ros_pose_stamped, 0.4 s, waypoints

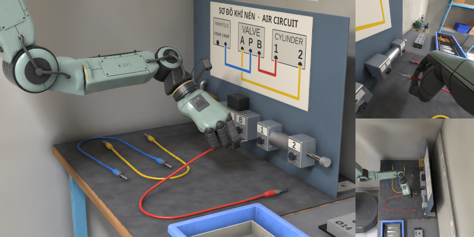R 649 -85 78, 43 -2 -90, -5 -100 0, 0, tips 22 42 128, 25 68 130, 8 54 76, -14 51 67. Base. Camera -61 -1203 556, 43 85 -29, 89 -46 -2
pose: {position: {x: 0.6490, y: -0.0845, z: 0.0777}, orientation: {x: 0.975, y: -0.023, z: 0.222, w: 0.006}}
gripper: {position: 0.0000}
thumb: {thumb_x: 0.0223, thumb_y: 0.0419, thumb_z: 0.1283}
index: {index_x: 0.0247, index_y: 0.0679, index_z: 0.1303}
middle: {middle_x: 0.0080, middle_y: 0.0538, middle_z: 0.0755}
ring: {ring_x: -0.0135, ring_y: 0.0514, ring_z: 0.0675}
base: {forward: 0.0000, left: 0.0000, turn_left: 0.000}

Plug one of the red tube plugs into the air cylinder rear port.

pose: {position: {x: 0.6606, y: -0.0837, z: 0.0717}, orientation: {x: 0.975, y: -0.024, z: 0.220, w: 0.006}}
gripper: {position: 0.0004}
thumb: {thumb_x: 0.0235, thumb_y: 0.0518, thumb_z: 0.1240}
index: {index_x: 0.0265, index_y: 0.0580, index_z: 0.1250}
middle: {middle_x: 0.0080, middle_y: 0.0538, middle_z: 0.0754}
ring: {ring_x: -0.0135, ring_y: 0.0514, ring_z: 0.0674}
base: {forward: 0.0002, left: 0.0000, turn_left: 0.000}
